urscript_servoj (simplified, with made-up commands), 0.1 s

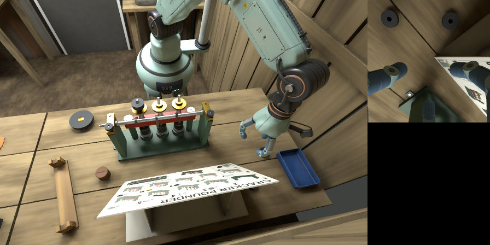R joints -23 32 75 -6 63 95, 534 216 190, 3 -1 -100, 34 -94 2, 61, tips 0 -39 146, 34 19 146, -33 19 146. Torso joints 238. Base. Camera 754 -89 685, -55 14 -82, 19 98 4
servoj([-0.3930, 0.5628, 1.3076, -0.0981, 1.0990, 1.6582])
rq_move(145)
set_thumb([0.000, -0.039, 0.146])
set_index([0.034, 0.019, 0.146])
set_middle([-0.033, 0.019, 0.146])
set_torso([0.238])
set_base([0.000, 0.000, 0.0000])

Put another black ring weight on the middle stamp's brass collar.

servoj([-0.4002, 0.7048, 1.1530, -0.0970, 1.1028, 1.9130])
rq_move(144)
set_thumb([0.000, -0.040, 0.146])
set_index([0.033, 0.019, 0.146])
set_middle([-0.033, 0.020, 0.146])
